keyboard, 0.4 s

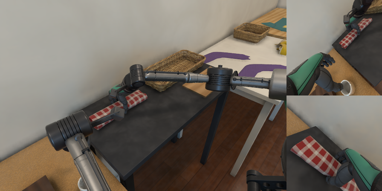R -118 542 615, 0 100 1, -77 0 64, 43, tips 17 10 124, 21 69 125, 4 68 124, -13 67 122, -28 68 109. L -180 448 327, 0 100 1, 52 1 -85, 72, tips 15 -3 125, 21 -91 125, 4 -90 125, -12 -91 122, -28 -92 108. Base. Camera 1396, -1 61 79, 100 2 0

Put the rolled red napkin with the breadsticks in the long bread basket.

R> r6 x16 thumb 0 1 0 index 0 -2 0 middle 0 -2 0 ring 0 -2 0 little 1 -3 0 L> x1
